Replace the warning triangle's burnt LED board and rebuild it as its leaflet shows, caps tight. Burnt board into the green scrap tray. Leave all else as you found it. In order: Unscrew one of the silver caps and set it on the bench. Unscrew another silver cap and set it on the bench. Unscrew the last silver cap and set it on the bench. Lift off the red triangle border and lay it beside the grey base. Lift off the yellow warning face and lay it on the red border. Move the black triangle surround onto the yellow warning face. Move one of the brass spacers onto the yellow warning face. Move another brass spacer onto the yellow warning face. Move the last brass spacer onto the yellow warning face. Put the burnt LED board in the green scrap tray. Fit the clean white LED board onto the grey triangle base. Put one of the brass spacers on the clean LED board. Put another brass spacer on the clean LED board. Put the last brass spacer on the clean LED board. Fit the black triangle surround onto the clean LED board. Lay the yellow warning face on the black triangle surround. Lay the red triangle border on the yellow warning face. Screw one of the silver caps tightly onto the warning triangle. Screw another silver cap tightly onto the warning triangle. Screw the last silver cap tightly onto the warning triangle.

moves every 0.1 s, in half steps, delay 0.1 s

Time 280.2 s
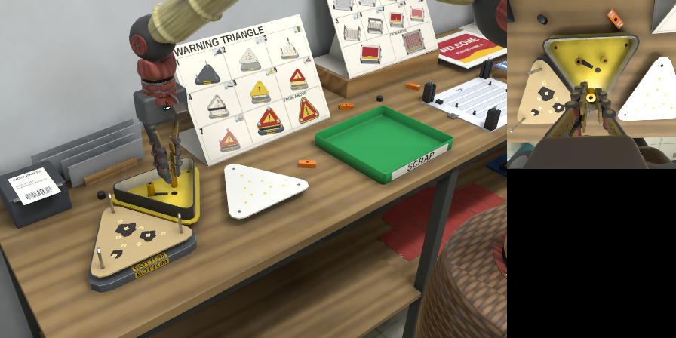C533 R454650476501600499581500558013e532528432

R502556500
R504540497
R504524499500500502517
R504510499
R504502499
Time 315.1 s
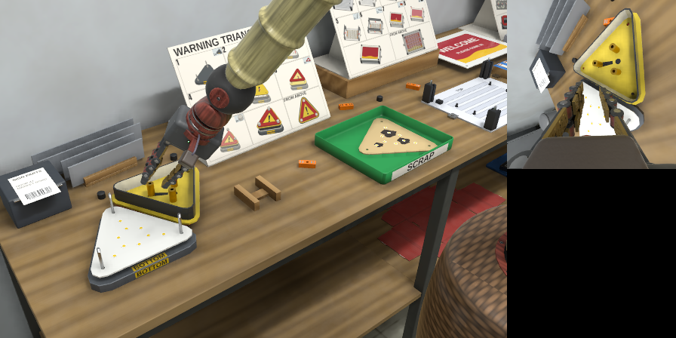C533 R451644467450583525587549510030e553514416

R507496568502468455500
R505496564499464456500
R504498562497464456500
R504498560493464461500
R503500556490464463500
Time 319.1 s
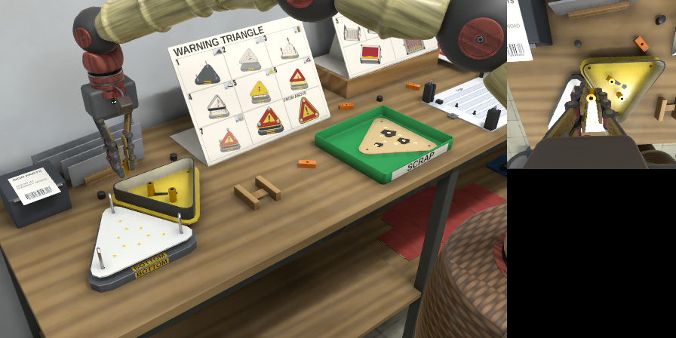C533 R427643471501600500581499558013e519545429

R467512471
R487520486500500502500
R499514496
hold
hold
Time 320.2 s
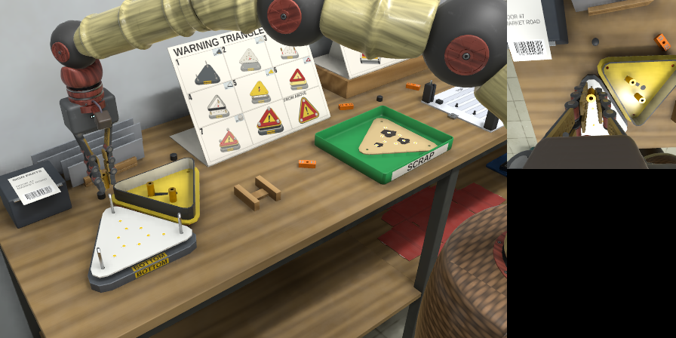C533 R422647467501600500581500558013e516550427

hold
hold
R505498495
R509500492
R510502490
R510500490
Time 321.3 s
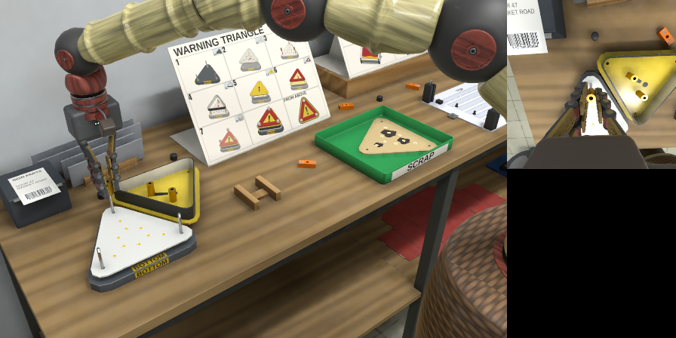C533 R424649465501600500581500558013e517548426

R504506499
R504504499
R504504499
R504504499
R504502499
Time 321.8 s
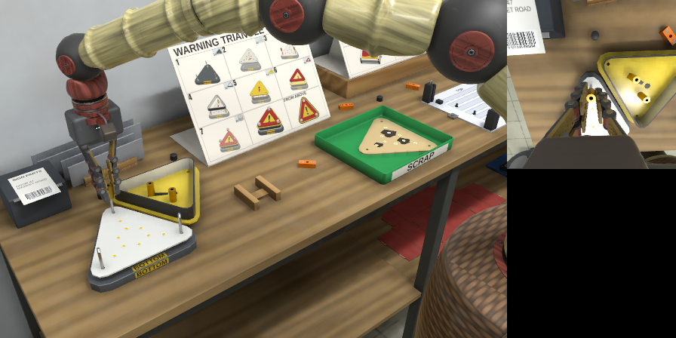C533 R424652465501600500581500558013e517549426

R504498499500500502500
hold
hold
R504506499
R504518499
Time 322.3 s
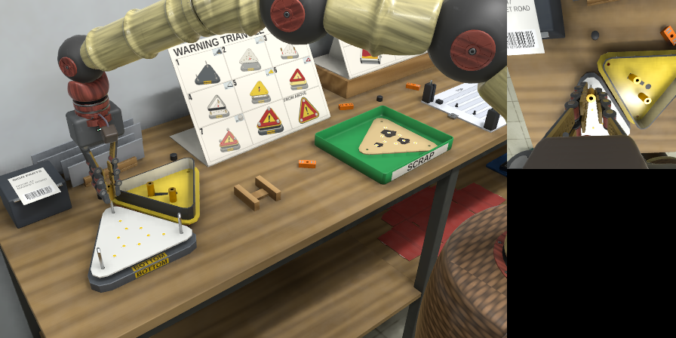C533 R424653465500600500581500558013e517549426

R504530497
R502532500
R504524499
R504516499500500500517
R504506499
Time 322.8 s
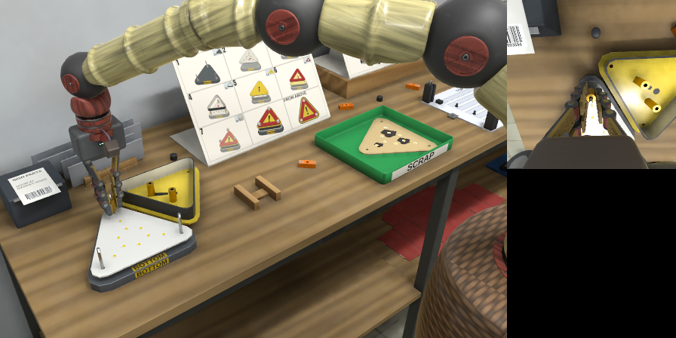C533 R424661465500600500581500558013e515554427

R504502499
hold
hold
hold
hold
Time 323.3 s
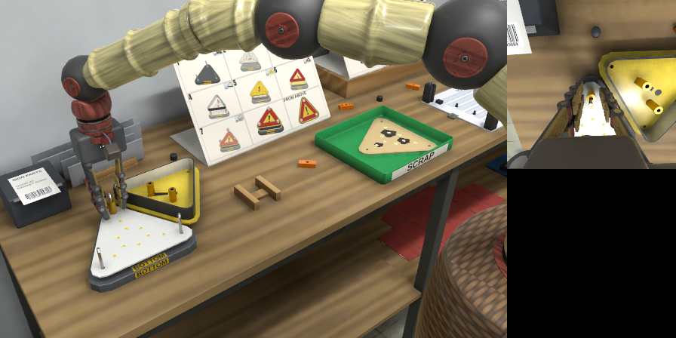C533 R424661465500600500581500558030e515555427

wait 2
R504480497
R504460497
R504434499
R509422503
R519426517
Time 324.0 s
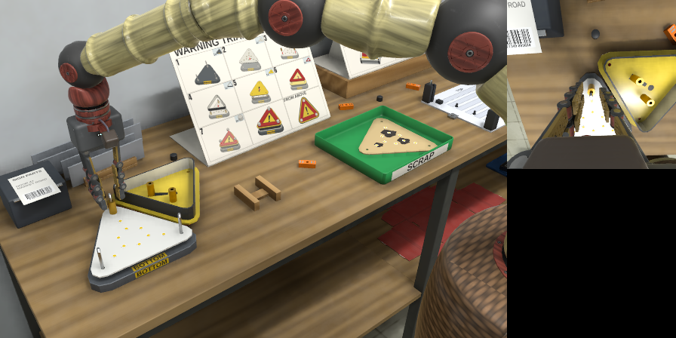C533 R424653465500600500581500558030e516550426

R534448533
R554474554
R568492568
R566510564
R551522550
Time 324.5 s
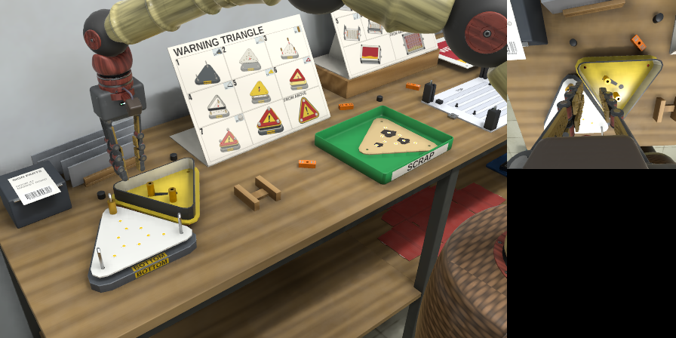C533 R437645479500600500581500558030e525539432

R531532525
R514530510
R504516501
hold
R504494499
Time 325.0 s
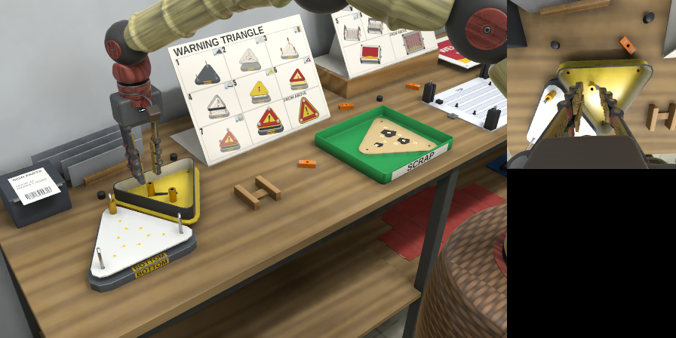C533 R441651482500600500581500558030e526541435

hold
R504498499
R504510499
R504522499
R506534499
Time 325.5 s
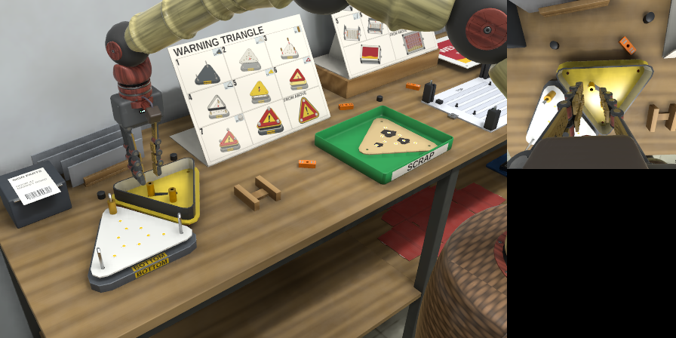C533 R441654482500600500581500558030e525542435

R506538499
R504534499
R504524499500500502470
R502512500
hold
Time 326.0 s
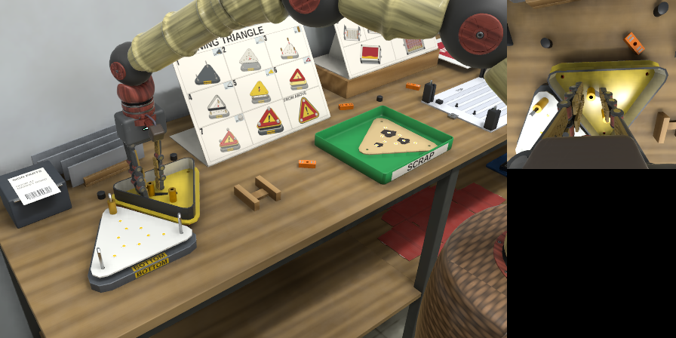C533 R441663482500600500581500558030e524546436

hold
hold
R504496499
hold
hold
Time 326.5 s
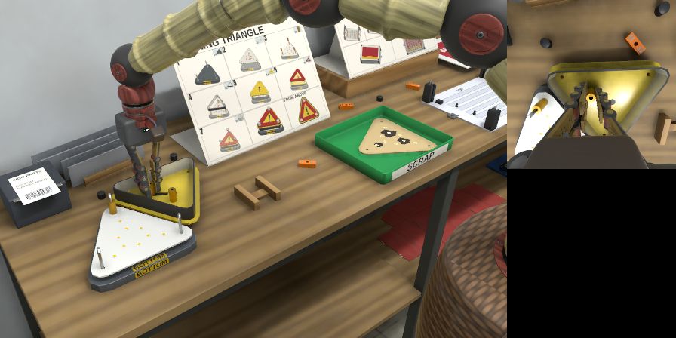C533 R441663482500600500581500558014e524547436

R504482499
R504462499
R502434500
R503418493
R498420478
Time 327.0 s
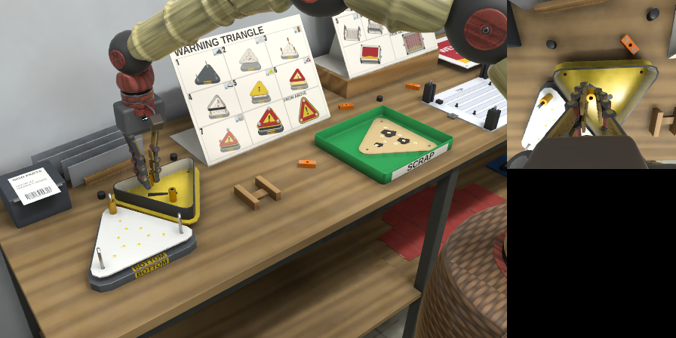C533 R441652482499600500581500558013e527540434

R493438459
R486466431
R478484408
R476492396
R478492394
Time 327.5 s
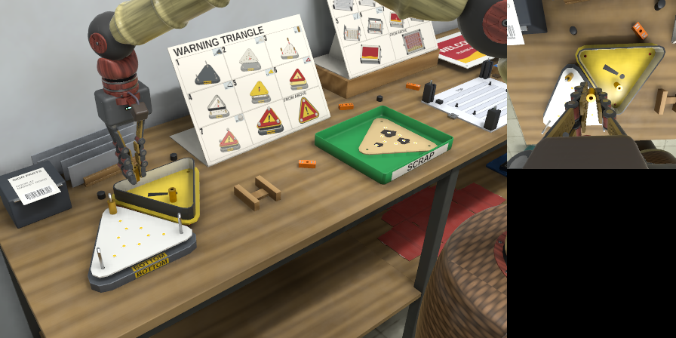C533 R436643463500600500581500558013e526533424

R478490396
R478492396
R478492396
R479494398
R481498412
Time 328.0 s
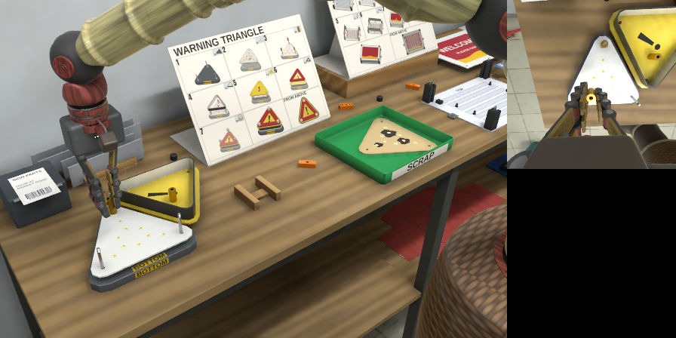C533 R429642436500600500581500558013e523530411

R486504429
R493514459
R499518482
R503512495
hold
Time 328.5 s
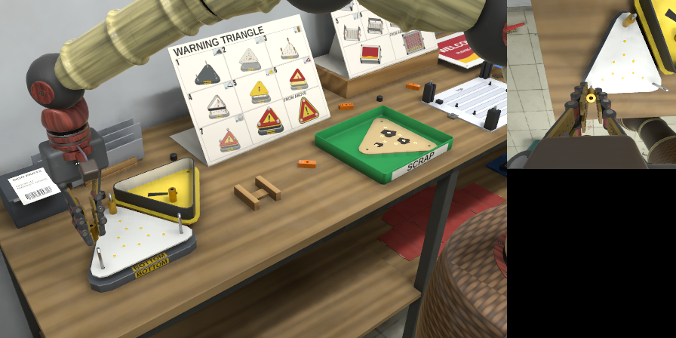C533 R427646426500600500581500558013e521532406

R504496499
hold
hold
R506498497
R509500492
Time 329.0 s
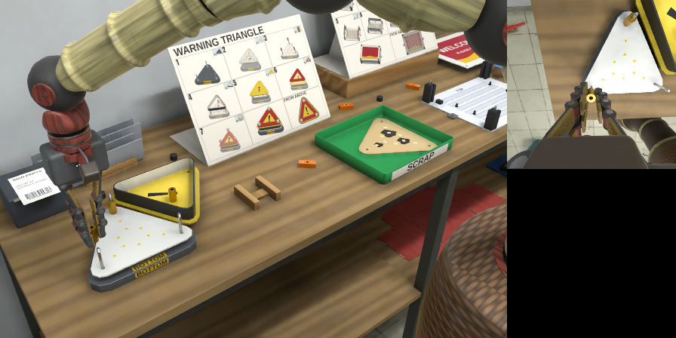C533 R427647426500600500581500558013e521532406

R510500490
R509500490
R509502492
R507504495
R506504497
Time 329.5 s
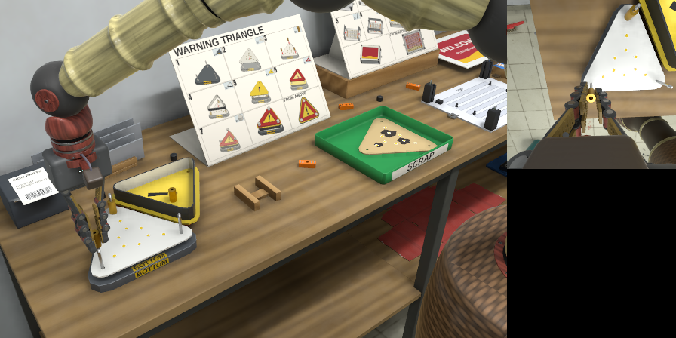C533 R428648424500600500581500558013e521532405

R504506499
R504506499
R502506502
R502506500
R504506499
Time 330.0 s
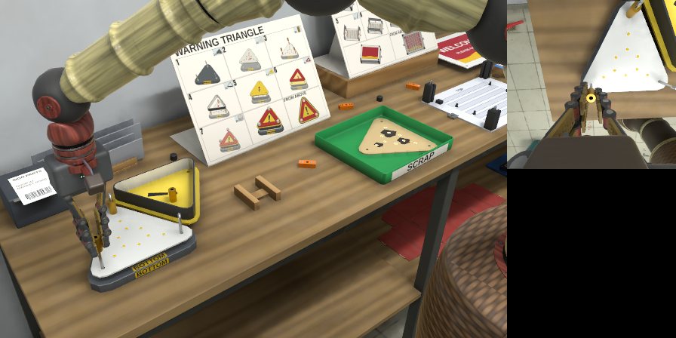C533 R428651424500600500581500558013e521533405

R504504499
R504502499
hold
hold
hold
R504504499
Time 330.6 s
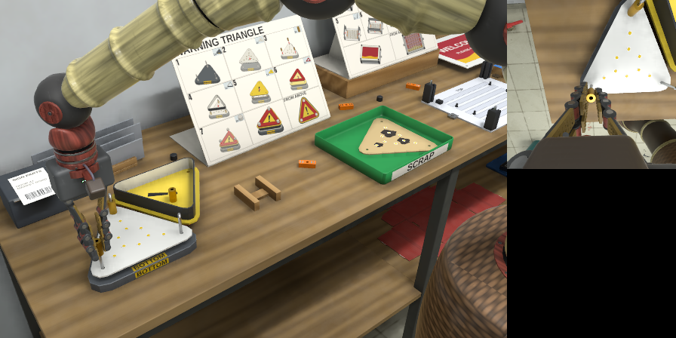C533 R428652424500600500581500558013e520534405

R504516499
R504528499
R502532500
R502526500
R504516499500500500517
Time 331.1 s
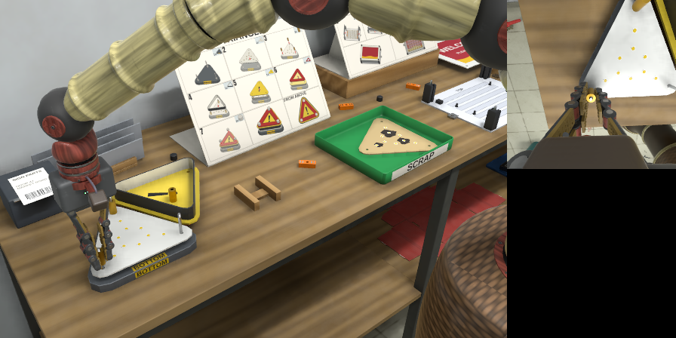C533 R428660424500600500581500558013e518538406

R504506499
hold
hold
hold
hold
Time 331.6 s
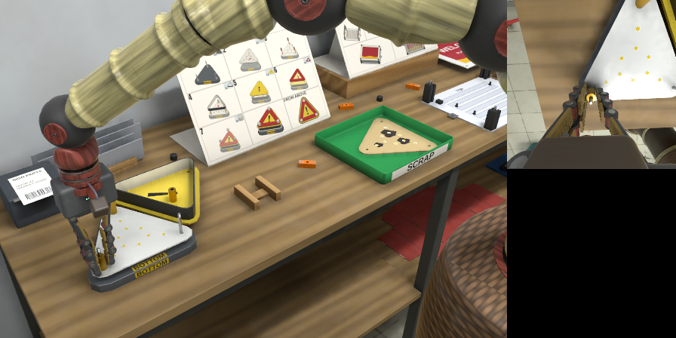C533 R428661424500600500581500558021e518539406

hold
hold
hold
R502480502
R502462502
R502436500
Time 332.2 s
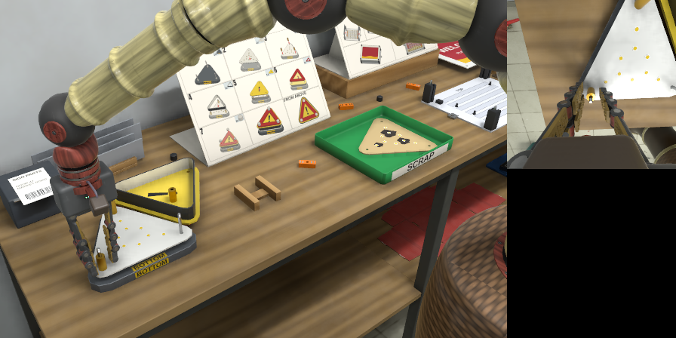C533 R428658424500600500581500558030e519537406

R507422503
R513428518
R521450541
R534476567
R543488588
